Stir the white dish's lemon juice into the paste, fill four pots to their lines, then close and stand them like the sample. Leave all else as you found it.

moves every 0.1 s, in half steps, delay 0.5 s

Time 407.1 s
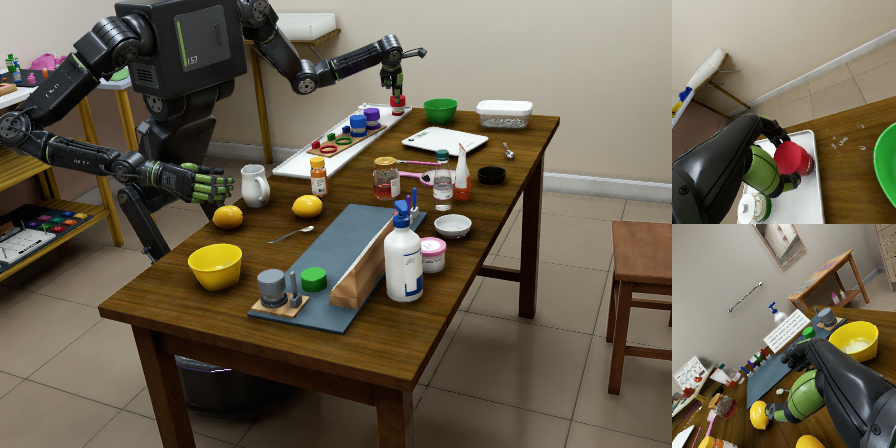C527 R423653617588526539541500409066t515506625i521587626m504588625r488588622l473587610e301625642 L540678829500600500494500400045t516485624i524425625m506426625r490457556l478458551e463645794

L499510497499520502500
L499512497499544502500
L498514499497570501500
L498516499497588501500
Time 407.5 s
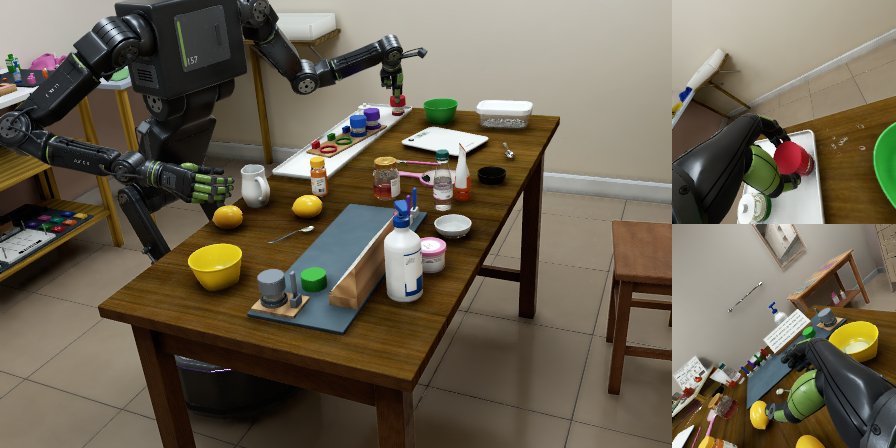C527 R423653617588526539541499409066t515506625i521587626m504588625r488588622l473587610e301625642 L540678829500600500494500400045t516485624i524425625m506426625r490457556l478458551e463645794

L497518498499596502500
L497518498499598502500
L497518498498600503500
L497520498498598503500
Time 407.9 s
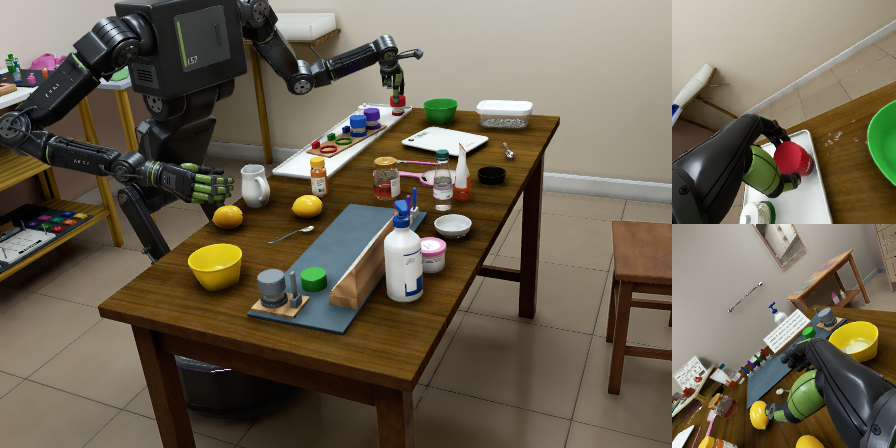C527 R423653617588526539541499409066t515506625i521587626m504588625r488588622l473587610e301625642 L540678829500600501479501402045t516485624i524425625m506426625r490457556l478458551e460646796

L496520500496598502500
L494518499497598501500
L495518501499598502500t504462489
L495518501499598502500
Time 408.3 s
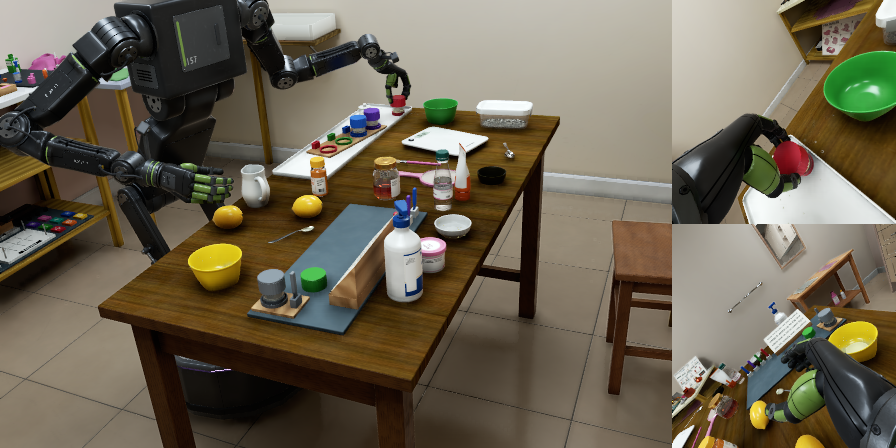C527 R423653617588526539541499409066t515506625i521587626m504588625r488588622l473587610e301625642 L540678829501600501423501436045t516485624i524425625m506425625r490457556l478458551e446643806

L495518501499598502500
L495518501499598502500
L495518501499590502500
L495518501499574502500
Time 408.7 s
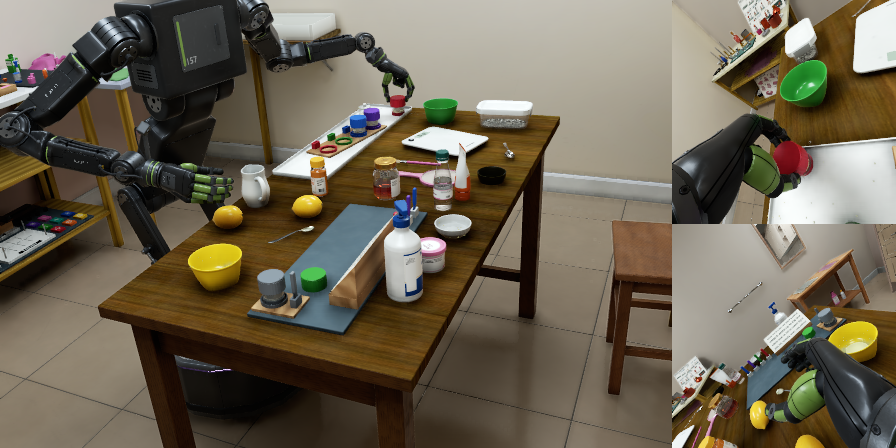C527 R423653617588526539541499409066t515506625i521587626m504588625r488588622l473587610e301625642 L541678829501600500400501503045t516485624i524425625m506425625r490457556l478458551e443632818

L494516503499548502500
L494516503501522503500
hold
hold
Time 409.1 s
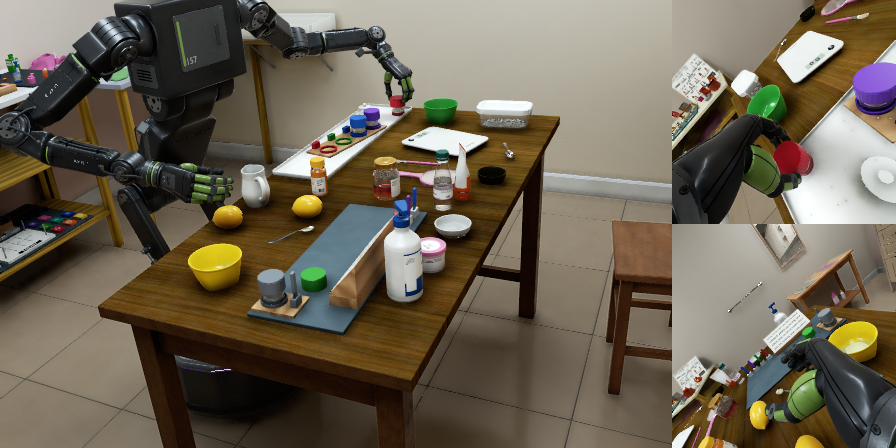C527 R423653617588526539541499409066t515506625i521587626m504588625r488588622l473587610e301625642 L541678829501600500432500573045t517485624i524425625m506426625r490457556l478458551e457623820

hold
hold
hold
hold
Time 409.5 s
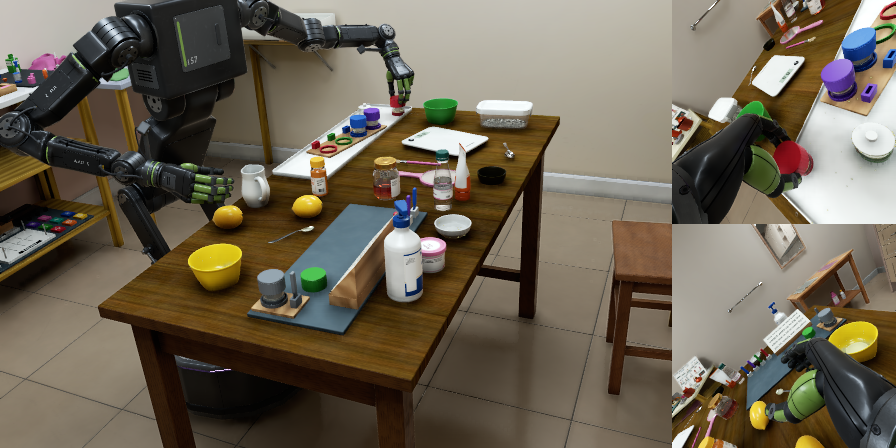C527 R423653617588526539541500409066t515506625i521587626m504588625r488588622l473587610e301625642 L541679829500600500455500589045t517485624i524425625m506426625r490457556l478458551e471617817

hold
hold
hold
hold
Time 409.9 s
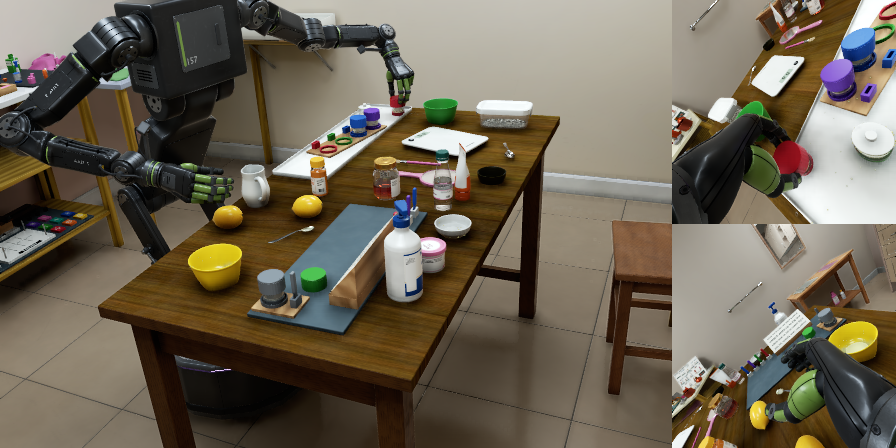C527 R423653617588526539541499409066t515506625i521587626m504588625r488588622l473587610e301625642 L541679829500600500456500590045t517485624i524425625m506426625r490457556l478458551e471617816

hold
Lt501462489
hold
hold
